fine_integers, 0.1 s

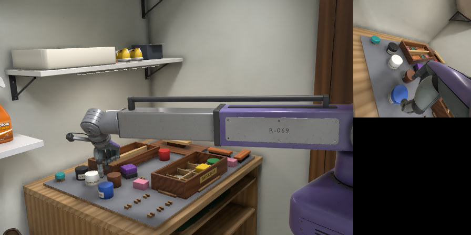R 780 306 111, 0 0 -100, 72 -69 0, 33, tips 15 12 122, 15 84 123, 6 36 86, -9 31 79, -18 32 70. Base. Camera -205 810 535, 74 -63 -22, -66 -75 -3
77959,30599,11121,28910,12276,56,3342,1520,1164,12196,1507,8386,12281,624,3626,8628,-863,3147,7853,-1835,3246,7010,0,0,0

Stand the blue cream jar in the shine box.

77933,30671,9856,28859,12385,35,4009,1520,667,12196,1507,8731,12281,588,3615,8570,-867,3148,7780,-1816,3264,7048,17,19,0
